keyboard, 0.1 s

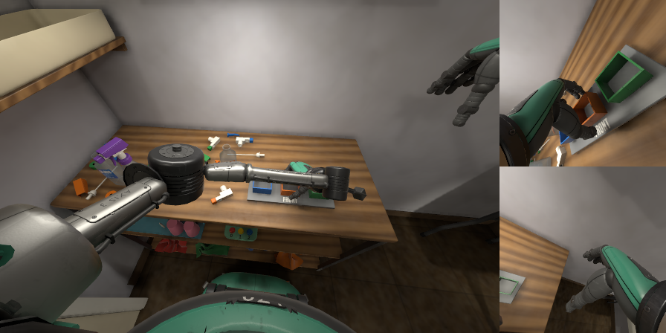R 395 187 309, 0 100 0, 28 0 96, 96, tips 15 -12 123, 21 106 124, 4 106 125, -13 107 122, -28 104 102. L 141 499 310, -37 93 5, -13 0 -99, 73, tips 15 -3 124, 24 -91 126, 6 -91 126, -10 -40 66, -21 -39 59. Base. Camera 542, -1 78 62, 100 1 0

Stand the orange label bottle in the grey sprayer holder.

L> d2 r14 s1 x4 thumb 0 -4 0 index 0 3 0 middle 0 4 0
